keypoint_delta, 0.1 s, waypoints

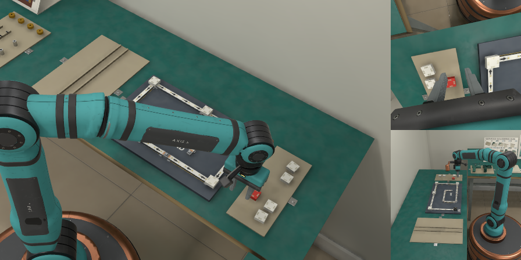R 200 1113 690, -1 100 0, -84 -1 54, 39. Camera 1179, 5 78 63, 100 -7 0

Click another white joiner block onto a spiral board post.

R557521459503499500501500497
